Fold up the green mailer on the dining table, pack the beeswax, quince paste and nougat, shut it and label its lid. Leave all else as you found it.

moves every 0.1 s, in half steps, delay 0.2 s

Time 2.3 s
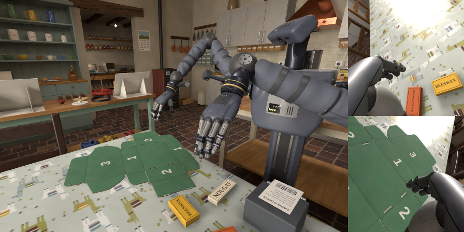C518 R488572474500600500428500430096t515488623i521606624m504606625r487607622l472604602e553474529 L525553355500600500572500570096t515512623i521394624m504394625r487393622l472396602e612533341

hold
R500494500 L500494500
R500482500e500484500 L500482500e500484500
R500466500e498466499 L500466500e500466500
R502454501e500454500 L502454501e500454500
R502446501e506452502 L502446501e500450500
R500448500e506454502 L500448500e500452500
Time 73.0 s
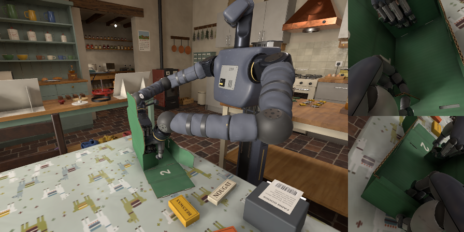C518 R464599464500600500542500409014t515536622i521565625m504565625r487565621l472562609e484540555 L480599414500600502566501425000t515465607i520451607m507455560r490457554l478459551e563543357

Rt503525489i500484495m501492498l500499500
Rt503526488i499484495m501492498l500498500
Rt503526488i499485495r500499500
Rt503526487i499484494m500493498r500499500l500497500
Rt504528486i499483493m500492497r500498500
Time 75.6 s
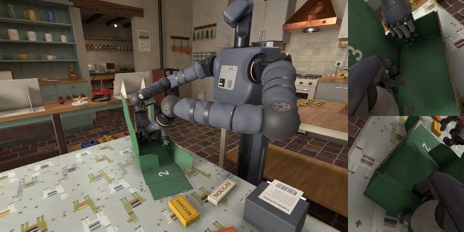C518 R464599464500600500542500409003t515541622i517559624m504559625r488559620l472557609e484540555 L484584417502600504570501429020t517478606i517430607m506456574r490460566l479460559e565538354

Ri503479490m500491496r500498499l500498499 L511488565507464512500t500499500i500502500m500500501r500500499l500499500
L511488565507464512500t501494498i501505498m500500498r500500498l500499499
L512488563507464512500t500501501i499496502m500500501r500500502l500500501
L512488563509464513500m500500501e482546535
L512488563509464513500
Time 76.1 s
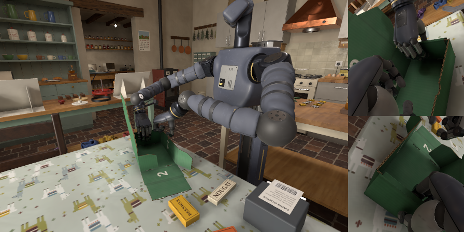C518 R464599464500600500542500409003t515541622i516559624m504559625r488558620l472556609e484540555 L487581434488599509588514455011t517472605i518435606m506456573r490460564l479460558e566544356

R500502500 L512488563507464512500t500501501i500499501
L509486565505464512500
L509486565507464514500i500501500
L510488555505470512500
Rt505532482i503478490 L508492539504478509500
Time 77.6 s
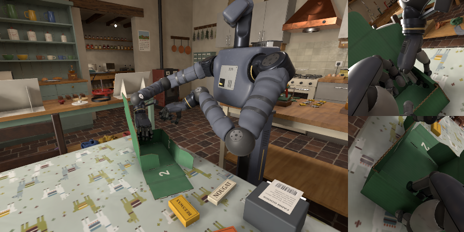C518 R464599464500600500542500409003t519541622i527559625m503558625r488558620l472557609e484540555 L491575459468594508595532502015t517474607i517432608m506457574r490460566l479461559e554566383

Ri497479491
hold
hold
Lt503499501i500498501
Lt523487503i499485507m500501511r500500502l500500501
Lt542469496i499456507m498474544r499495528l500501513
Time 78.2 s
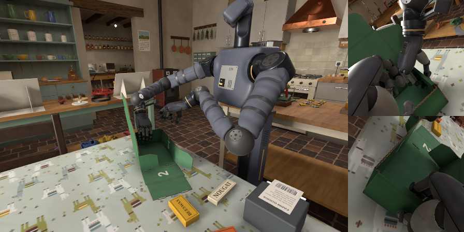C518 R464599464500600500542500409003t517541622i523560625m503559625r488559620l473557609e484540555 L492575459467594508595532502015t517474607i517432608m506457574r490460566l479461559e554566383

Lt546451483i503439497m497423547r495458553l494482539
Lt527442470i509445486m499392515r491406535l482441540
Rt500531483l500499500 Lt500448468i509466482m500413485r490402504l480419513
Lt489468479i507486489r498438484l485438492
Lt490485489i502501501m500496495r501478485l496473487
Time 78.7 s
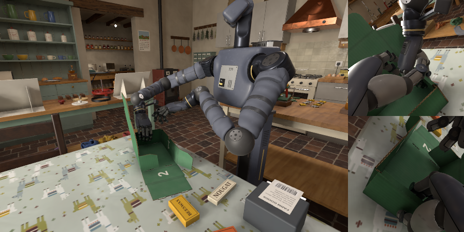C518 R464599464500600500542500409003t517541622i523560625m503559625r488559620l473557609e484540555 L492575459468594508595532502037t570420589i521367606m504369621r483399621l468428605e554566383

Lt497503502i496522518m500519513r502501501l501494495
Lt496519511i491553528m500566520r503541518l502513509
Lt485535514i492578521m501597488r506587503l510555510
Lt472545506i497569508m502584461r507591467l516576484
Lt469541497i500541499m502544455r505558449l514561461
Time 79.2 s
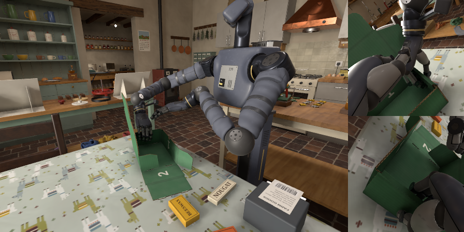C518 R464599464500600500542500409003t517541622i523560625m503559625r488559620l473557609e484540555 L492575459467594508595532502002t556408583i519392623m504391625r484382616l461390596e554566383

Lt479524494m501511476r502518460l510526463
Lt490512496i500505499m501502492l504504482
Lt497503498i500502500m500500494r500501494l501500494
Rt499526486i497481492 L501512498t498503498i500502499l500500495
Rt498523488i498483492m501492496r500499500 L501536498500502500500i500504499r500500499e515504490
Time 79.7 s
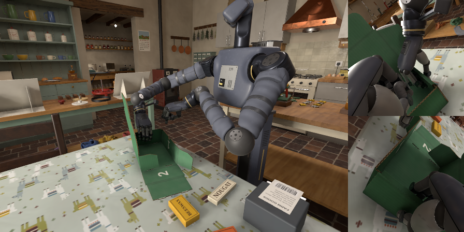C518 R464599464500600500542500409003t517541622i523560625m503559625r488559620l473557609e484540555 L492575459467594508595532502000t524453582i517448626m506457579r490460568l477462564e554566383

Rt498521490i498484493m501493497 L501554496
Rt498519491i499484494 L499560496500502500500t499501499
Rt498518492i498485495m501494498 L495550496t499500500
Ri499486495 L487528494t499500500
Rt498517493 L483510493
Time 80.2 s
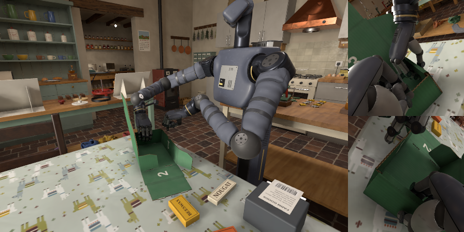C518 R464599464500600500542500409004t515541622i521560625m504559625r488559620l473557609e484540555 L492586459468594509595532501000t522456580i517452625m506456575r490460566l477461559e559568381

L483500493
Ri499487495 L487500494
Rm500495498
L500494500
Rt499517493 L504484501i499497501
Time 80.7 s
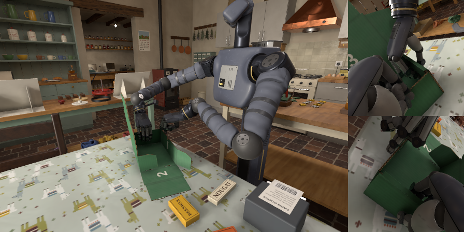C518 R464599464500600500542500409004t515540623i521560625m504559625r488559620l473557609e484540555 L489588457468594509595532500000t521456580i518454624m506456575r490460566l477461559e560568380

L503474503i499496501e486488498
L498466501
L483468508i500499500
L460480524
L446498539i500498501
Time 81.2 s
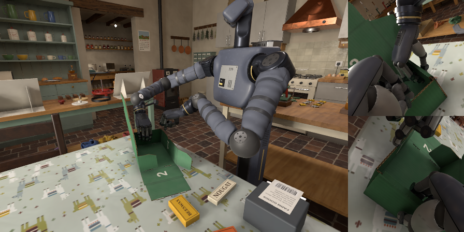C518 R464599464500600500542500409004t515540623i521560625m504559625r488559620l473557609e484539555 L488582458467594509594533501000t521456580i517453624m506456575r490460566l477461559e557566380

L443514541i500498501
L459522530
L479520515
L495520503e499502502
L501522498i500501500
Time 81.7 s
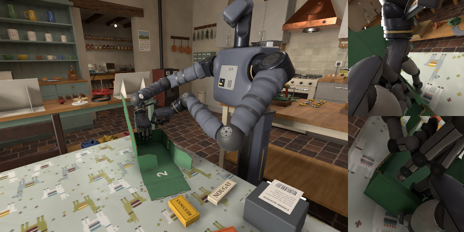C518 R464599464500600500542500409004t515540623i521560625m504559625r488559620l473557609e484539555 L477584466468594508595532500000t521456580i517452625m506457574r490460566l477461559e549566390

Rt500517493l499500500 L499522496
L499528496
L499534496
L499538496i499499500
L499542496
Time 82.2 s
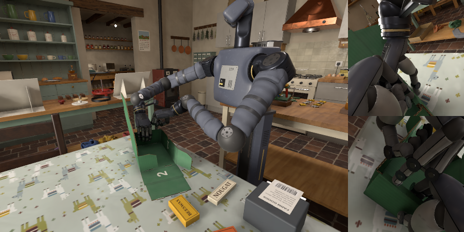C518 R464599464500600501541500409004t515540623i521560625m504559626r488559620l472557609e484540554 L476585467465593509594535500000t521456580i517453624m506457574r490460566l477461559e549566390

Li499498501m500499500
Li500499500
hold
hold
Rt502516493m501494497l501499500 Li500502499m501499501
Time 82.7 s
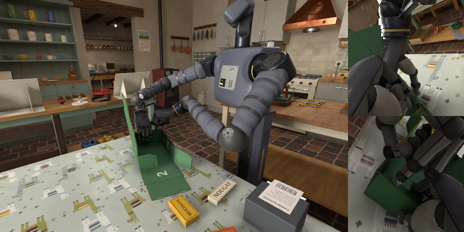C518 R464599464500600501541501409004t515540623i521560625m504559626r488559620l472557609e484540554 L477585467464593509593536500000t521456580i517451625m506456574r490460566l477461559e550567390

Li500501500
Rt503525487i499481492m501491496r500498499 L499536496
Rt504531482i498478490m500490495r500497499 L499524496
Rt502518492i499488495m500494497r500498499 L497508495i500502499
Rt500501500i500499500m500499500r501500500 L497488495m500500501
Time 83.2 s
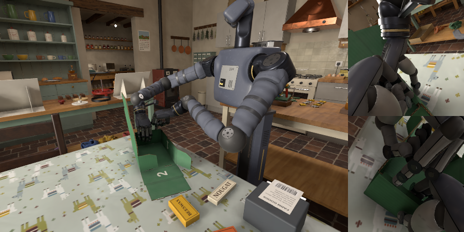C518 R464599464500600501541501409004t515541622i522560625m504559625r488559620l472557610e484540554 L477585467465593509594535500000t521456580i517451625m507456574r490460566l477461559e550567390

Rt500498500i502501500m501501500r500502500l500501500 L503470488i500501500e490482491
Rt500497500i501503500m500503500r500503500l500503500 L513454481i500502500
Rt500499500i501500500m500501500r500501500l500501500 L530458465i500501500m499500500
Rt500499500i501501500m500501500r500502500l500502500 L550472439i500501500
R500496500t500491501i500507500m500507500r500508501l500508500 L564482418i500499500e559486421
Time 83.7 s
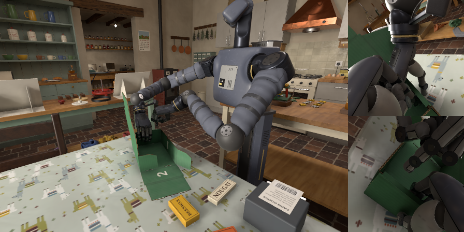C518 R464599464501600501542500409009t515538622i521562625m504561626r488561620l472559610e484540555 L478578464467594509594533500000t521456580i517453624m507456575r490460566l477461559e548564388

R501492498t500487501i500512499m500510499r500510501l498514500 L568484411e571480414
R501478498t500487502i499510500m500508500l499512500 L567486413e581474416
R500456500t500492501i500503500m500504500l500508499e492474506 L567486415e592466419
R500436500 L558490414499506502500e603452418
R500424500t500498500i500498500l501501500 L540496413499518504500e616432417
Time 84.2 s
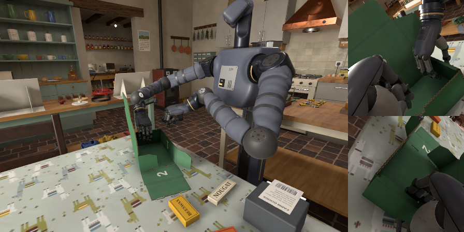C518 R464597464500600500542500409029t515527624i521572625m504570625r488570621l471571610e484539555 L493574444467594509594533501000t521456580i518455624m506456575r490460566l477461559e564560369

R505436491500504500500t500503500i500495500m500496500r500497500l500496500 L528502427498528508500e616426430
R512466470500518500500t500505500i500498500m500498500l500496500 L528506452497532510500e600432451
R519498453500528500500t501516497i499494499m500496499r500495500l500495500 L531512471497534510500
R521510446500532500500t500504500i500495500m500495500r500496500l500495500 L527514476499536510500
R517528451500528500500t500502500m500495500r500496500l500495500 L522514473499538512500
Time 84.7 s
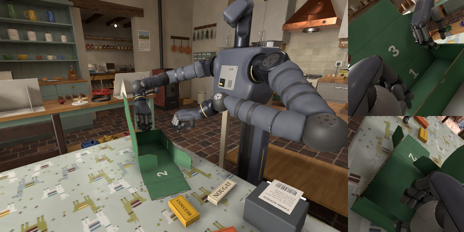C518 R466582460500600500534500406027t515527624i521569625m504568625r488568621l472570609e482532556 L505573424464592514590538481000t521456580i518455624m506456575r490460566l477461559e592544349

R514558462500516500500t500498501i500497500m500496500r500496500l500495500 L518512472499538512500
R511582474500508500500t500501501i500496500m500495500r500496500l500495500 L513510475499534510500
R507592481i500495500m500495500r500496500l500495500 L507506481500526508500
R503580488t500503500m500495500r500496500l500496500e509532484 L504504486501516504500
R504556495t500503500i500497500m500499500r500496500 L502502494499506502500
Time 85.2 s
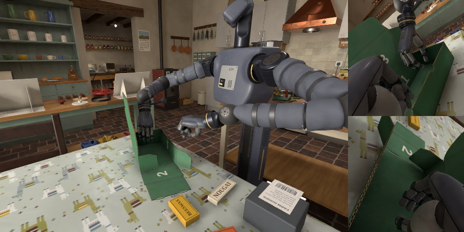C518 R470596449500600501517501402015t515532624i521562625m504562625r488562621l472563609e482537549 L510576417462589525576546453000t521456580i518455624m506456575r490460566l477461559e606529344

R502534499t501513496i500494498m500497499
R501534502t502527489i499488495m500494497 L501500502
R501540502t504538481i499483492m500490495
R502540499t504532483i499487494
Rt504525486
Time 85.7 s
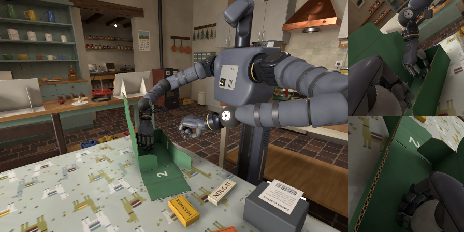C518 R470604449499600500517500401000t516543621i521552623m504554623r488558621l472560609e483542546 L511576417461588526572547449000t521456580i518455624m506456575r490460566l477461559e606525343

Rt505523488i499490496m501497499 L497502497
Rt505522489i499491497
Rt505519491i499492498m501498500
Rt505517493i499494499m500498500
Rt505514494i500496499m500499500 L493504496
R501534504t504512496i500497500m500499501 L491504495
Rt504508498i500499500m500500501
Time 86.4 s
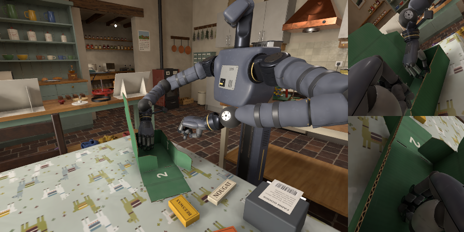C518 R470605448500600499517499401000t513546620i521549622m504552622r488557621l472560609e483543546 L511576417461588526572547450000t521456580i518455624m506456575r490460566l477461559e606525343

Rt503506499i499500501m500501501
Rt503504499i499501501m500502501
Rt503501500i500502501m500503501
Ri500502501m500502501 Lt500499506i499491503
Lt498505525i497473505
Lt496527542i497453503l501500500
Lt495550537i499454499
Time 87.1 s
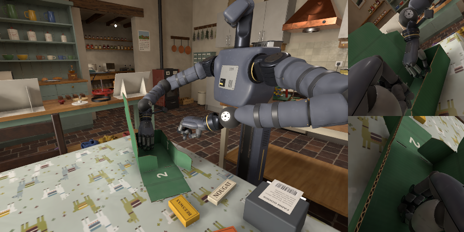C518 R470604448499600499517499401000t513545621i521550622m504553623r488557621l472560609e483543546 L510577416461588526572547450000t521456581i518453624m506456575r490460566l477461559e606525343

Lt496551519i500462495
hold
Rt503501500i500503501 Lt499514498
Rt502501500 Lt499505499
Ri500503502
